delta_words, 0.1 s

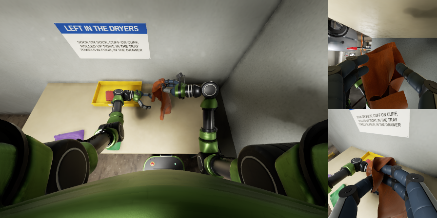R 7 522 415, -64 43 64, 75 15 65, 0, tips 0 -8 146, 12 6 147, -12 6 147. L -98 788 446, 86 33 -39, 41 0 91, 49, tips 0 34 146, 12 -33 147, -12 -32 147. Base. Head 0 63. Camera 1784, 0 89 45, 100 0 0

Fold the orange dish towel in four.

R right 0t500526485i500482491m500479489 L right 19 down 2 away 3 cw 4 tipleft 1t500500500i500500500m500500500 B500500500 E500500
